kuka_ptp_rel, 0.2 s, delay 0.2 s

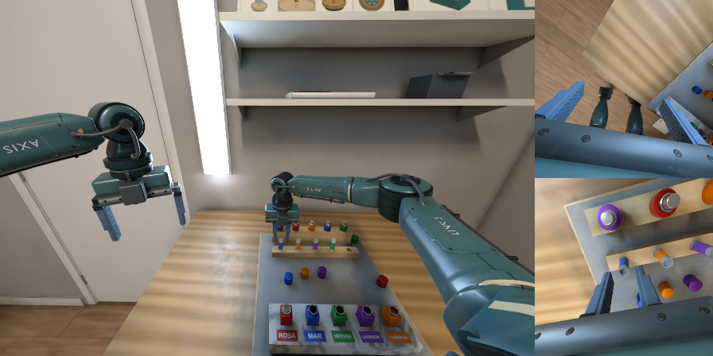R joints 91 43 -101 74 -86 80 -124, 556 -290 100, 0 0 -100, -42 -91 0, 32. L joints 110 19 -91 79 -72 99 -119, 492 62 305, 0 0 -100, 0 -100 0, 110. Torso joints 433. Base. Camera 114 -38 546, 84 -37 -40, -41 -91 0

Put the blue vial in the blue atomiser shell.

R: PTP_REL {A1 -0.42, A2 -0.11, A3 -0.06, A4 -0.21, A5 -0.16, A6 -0.40, A7 -0.06}
